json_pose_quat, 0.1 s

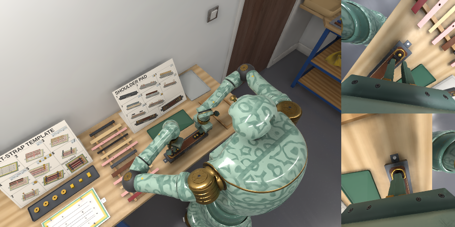R 363 -67 50, 0 0 -100, -100 1 0, 0. L 363 151 99, -1 0 -100, 87 49 -1, 18. Base. Camera -77 474 1277, 44 -32 -84, -62 -78 -3
{"right": {"position": [0.363, -0.067, 0.050], "rotation": [0.001, -0.703, 0.711, 0.002], "gripper": 0.000}, "left": {"position": [0.363, 0.151, 0.099], "rotation": [0.005, -0.505, -0.863, 0.002], "gripper": 0.018}, "base": [0.000, 0.000, 0.000]}

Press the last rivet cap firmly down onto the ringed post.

{"right": {"position": [0.363, -0.067, 0.041]}}
